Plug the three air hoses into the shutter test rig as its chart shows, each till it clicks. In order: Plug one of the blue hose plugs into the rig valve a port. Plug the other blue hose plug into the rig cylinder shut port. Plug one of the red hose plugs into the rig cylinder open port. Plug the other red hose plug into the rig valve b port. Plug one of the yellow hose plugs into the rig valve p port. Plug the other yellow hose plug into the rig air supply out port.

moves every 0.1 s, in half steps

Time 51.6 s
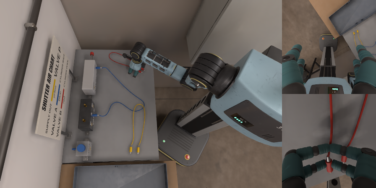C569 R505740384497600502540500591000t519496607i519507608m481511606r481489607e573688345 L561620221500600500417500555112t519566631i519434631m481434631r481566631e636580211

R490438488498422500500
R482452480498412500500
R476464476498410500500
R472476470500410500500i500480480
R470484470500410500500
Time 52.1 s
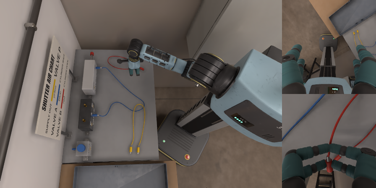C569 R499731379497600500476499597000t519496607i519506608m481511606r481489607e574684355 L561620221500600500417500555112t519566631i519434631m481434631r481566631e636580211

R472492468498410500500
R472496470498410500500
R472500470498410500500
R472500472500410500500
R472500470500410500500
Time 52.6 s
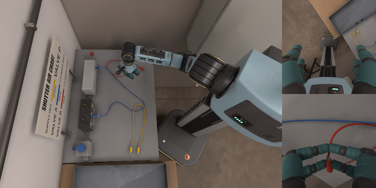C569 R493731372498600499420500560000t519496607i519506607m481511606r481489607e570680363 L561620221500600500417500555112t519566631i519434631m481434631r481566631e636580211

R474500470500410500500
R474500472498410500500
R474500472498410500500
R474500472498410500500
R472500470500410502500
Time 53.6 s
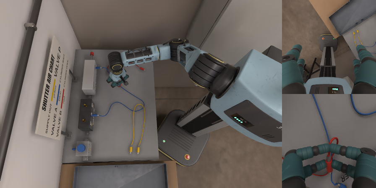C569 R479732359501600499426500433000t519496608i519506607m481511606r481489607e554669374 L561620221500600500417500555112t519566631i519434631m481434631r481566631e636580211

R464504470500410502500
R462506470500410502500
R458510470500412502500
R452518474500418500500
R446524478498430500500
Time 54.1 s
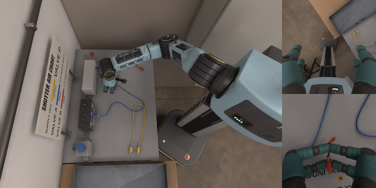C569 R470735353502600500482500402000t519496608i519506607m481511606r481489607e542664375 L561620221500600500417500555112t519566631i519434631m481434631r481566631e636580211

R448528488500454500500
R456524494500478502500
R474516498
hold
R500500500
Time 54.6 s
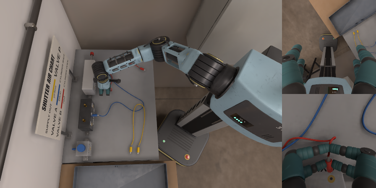C569 R462739351502600500497500400000t519496608i519505607m481511606r481489607e533664371 L561620221500600500417500555112t519566631i519434631m481434631r481566631e636580211

hold
hold
R492498500
R484498498498500500500
R480498498i500481481
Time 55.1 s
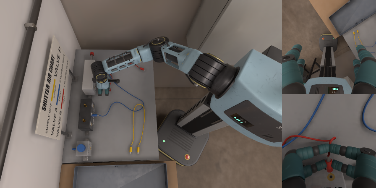C569 R460739351502600500497500400000t519496608i519505607m481511606r481489607e531664370 L561620221500600500417500555112t519566631i519434631m481434631r481566631e636580211

R484498498
R488498500500500500500
R490498500
R492498500
R492498500
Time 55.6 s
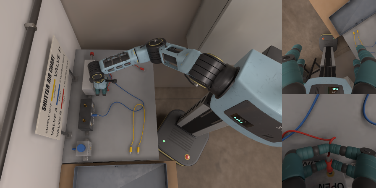C569 R457739351502600500497500400000t519496608i519505607m481511606r481489607e528664368 L561620221500600500417500555112t519566631i519434631m481434631r481566631e636580211

R492498500
R492498500
R490496500
R486496500
R484498500
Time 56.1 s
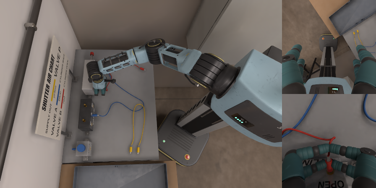C569 R455739351502600500497500400000t519496608i519505607m481511606r481489607e526663367 L562620221500600500417500555112t519566631i519434631m481434631r481566631e636580211

R480498500
R480498500
R478498500
hold
hold
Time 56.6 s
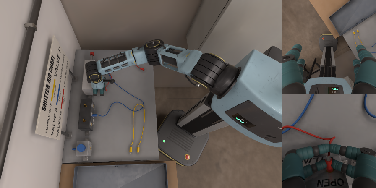C569 R454739351502600500497500400000t519496608i519505607m481511606r481489607e524663365 L562620221500600500417500555112t519566631i519434631m481434631r481566631e636580211

hold
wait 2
R490498500t500511489i500483484m500482485r500518484
R492498500t500502496i500494493m500491494r500509493
R494498500t500490500i500508500m500503500r500498500
R496498500t500487501i500513502m500507502r500493502
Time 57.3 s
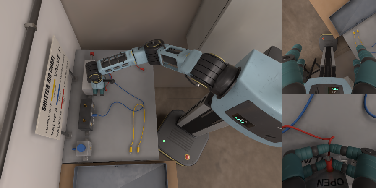C569 R454739351501600500497500400000t519493607i519507607m481512607r481488607e525663366 L562620221500600500417500555112t519566631i519434631m481434631r481566631e636580211

R498498500t500486502i500514503m500508502r500493502
R504496502t500493502r500493502
R512478502i500504501m500503501r500497501
R520460502500502500500i500500501m500500501
R532446510500514500500i500499500m500499500r500501500
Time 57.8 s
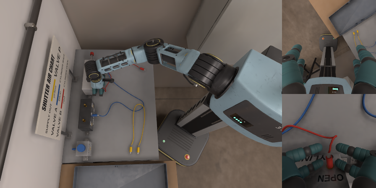C569 R454737351502600500497500400023t519481609i519520609m481519609r481481609e526663367 L561620221500600500417500555112t519566631i519434631m481434631r481566631e636580211

R542442518500530498500
R550452530500552498500
R556466538500572498500t500499500i500501500m500501500r500499500
R556482542500584498500
R556492542500588498500
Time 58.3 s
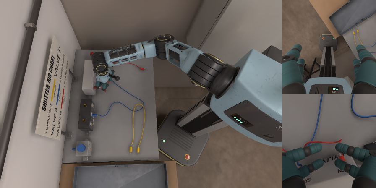C569 R464728357502600499459500409023t519480609i519519609m481519609r481481609e538664374 L561620221500600500417500555112t519566631i519434631m481434631r481566631e636580211

R552500540500588498500
R550502538500588500500
R548502536500588500500
R546502536500588500500e550520496
R544502534500588498500
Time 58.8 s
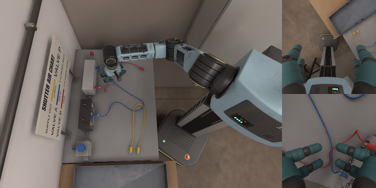C569 R474728365500600497411499454024t519480609i519520609m481520609r481480609e550669374 L561620221500600500417500555112t519566631i519434631m481434631r481566631e636580211

R544502534500588498500
R544502532500588498500
R542502532500588500500
R542502532500588500500
R542502532500588500500
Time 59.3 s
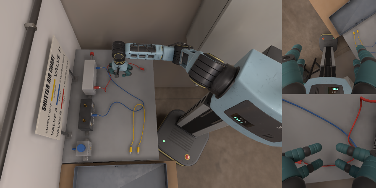C569 R483728372499600497402500520024t519480609i519520609m481520609r481480609e560674370 L561620221500600500417500555112t519566631i519434631m481434631r481566631e636580211

R542502532500588500500
R542502532500588498500
R542502532500588498500
R542502532500588498500
R544502534502588500500
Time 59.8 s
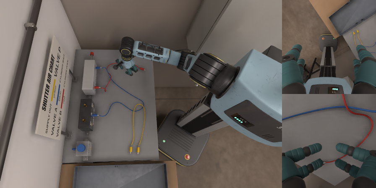C569 R492729379498600497435501576024t519480609i519520609m481520609r481480609e568679364 L561620221500600500417500555112t519566631i519434631m481434631r481566631e636580211

R544502534502588500500
R546502536502586500500
R548502536500586498500
R550506538500588498500
R550512538500588500500
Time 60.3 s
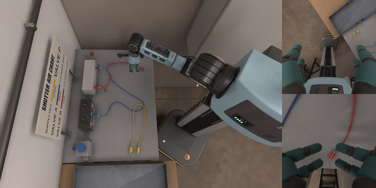C569 R501730386497600499496501600024t519480609i519520609m481520609r481480609e573683356 L561620221500600500417500555112t519566631i519434631m481434631r481566631e636580211

R548526536502586500500
R544538534502582500500
R532548524502562498500
R518548512500540498500
R506534502
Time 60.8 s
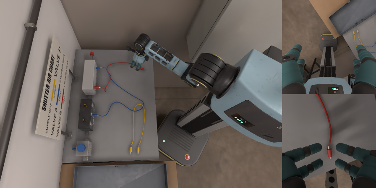C569 R509738393497600500549501587024t519480609i519520609m481520609r481480609e574687349 L561620221500600500417500555112t519566631i519434631m481434631r481566631e636580211

R504516500502506500500
R502504500
hold
hold
R502508498500490500500
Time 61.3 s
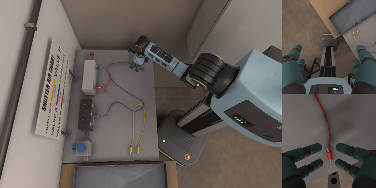C569 R510740393497600501551500586024t519480609i519520609m481520609r481480609e574687348 L561620221500600500417500555112t519566631i519434631m481434631r481566631e636580211

R502518498500482500500
R502526498500480500500
R504528498500484502500
R504526498
R504524498
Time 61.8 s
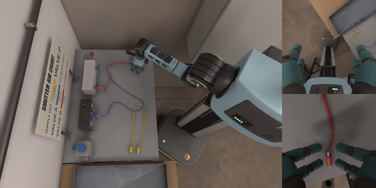C569 R510745392497600501541500591024t519480609i519520609m481520609r481480609e574687348 L561620221500600500417500555112t519566631i519434631m481434631r481566631e636580211

R502524500
R502522500
R502516500
hold
hold
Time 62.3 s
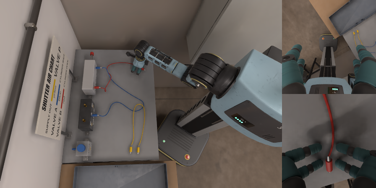C569 R510749392497600501541500591024t519480609i519520609m481519608r481481608e574687348 L561620221500600500417500555112t519566631i519434631m481434631r481566631e636580211

Rt500505500i500495500m500496501r500504501
hold
R502508500t500505500i500495500m500496501r500504501
Rt500505500i500495500m500496501r500504501
Rt500505500i500495500m500496501r500504501
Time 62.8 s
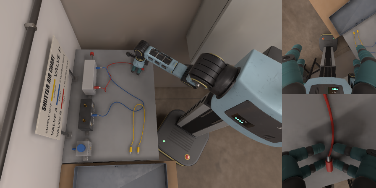C569 R509749392497600501541500591012t519486609i519514609m481515608r481485608e574687348 L561620221500600500417500555112t519566631i519434631m481434631r481566631e636580211

R502506502t500505500i500495500m500496501r500504501
Rt500505500i500495500m500502501r500498501
Rt500505500i500495500
Rt500505500i500495500r500498501
Rt500505500i500495500
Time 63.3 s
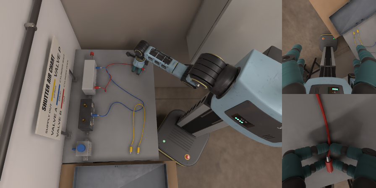C569 R510749392497600501541500591000t519493609i519509609m481514608r481486608e574687348 L561620221500600500417500555112t519566631i519434631m481434631r481566631e636580211

Rt500501500i500499500
Rt500506495i500491493m500491495r500509495
Rt500511489i500483484m500483487r500517487
Rt500515485i500478477m500478480r500521480
Rt500514487i500479479m500480482r500520482
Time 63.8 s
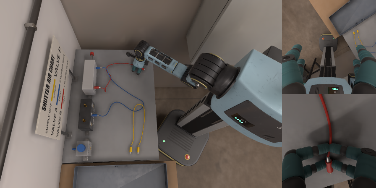C569 R509749392497600501541500591000t519495607i519507608m481511606r481488606e574687348 L561620221500600500417500555112t519566631i519434631m481434631r481566631e636580211

Rt500513488m500481483r500519483
hold
hold
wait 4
R502486500
R502464500500496500500e510494510
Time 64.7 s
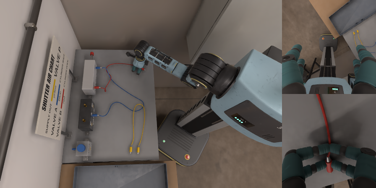C569 R509748392497600501541500591000t519496607i519506607m481511606r481488606e574687348 L561620221500600500417500555112t519566631i519434631m481434631r481566631e636580211

R500436498500484500500e516488520
R498420492500466500500
R492418478500444500500
R484426460500426500500
R474448444498414500500
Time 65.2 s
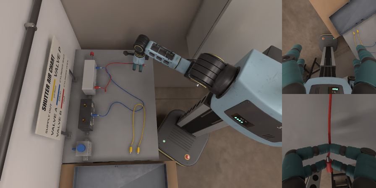C569 R507732387497600501507499600000t519496607i519506607m481511606r481488606e577684353 L561620221500600500417500555112t519566631i519434631m481434631r481566631e636580211

R468470436498410498500
R466488434498410498500
R468496434498410500500
R470500434498410500500
R472500436498412500500
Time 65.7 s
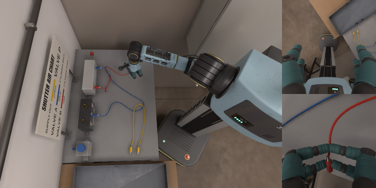C569 R500730373498600499443500582000t519496607i519506607m481511606r481488606e576681359 L561620221500600500417500555112t519566631i519434631m481434631r481566631e636580211

R472500440500412500500
R472500442498412500500
R472500442498412500500
R472500442498412500500
R472500442498412500500
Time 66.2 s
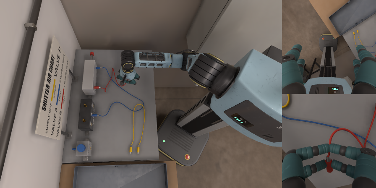C569 R493731360500600498404500529000t519496607i519506607m481511606r481488606e570678365 L561620221500600500417500555112t519566631i519434631m481434631r481566631e636580211

R474500442498412500500
R474500442498412500500
R474500442500412502500
R472500442500412502500
R470500440498412502500
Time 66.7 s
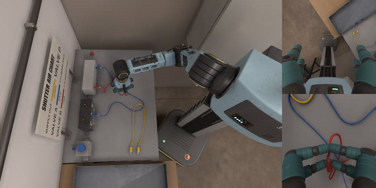C569 R486731347501600499407500463000t519496607i519506607m481511606r481488606e560674370 L561620221500600500417500555112t519566631i519434631m481434631r481566631e636580211

R470500438498412500500
R470500438498412500500
R468500434500412500500
R466502432500412500500
R460504430498412502500
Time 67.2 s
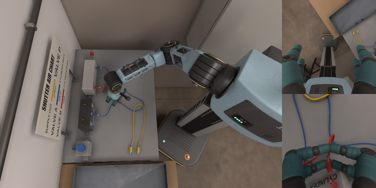C569 R478732333502600500451501413000t519496607i519506607m481511606r481488606e545670371 L561620221500600500417500555112t519566631i519434631m481434631r481566631e636580211

R454510432498414500500
R444520440498424500500
R438528454498438500500
R442528474498462502500
R454524488
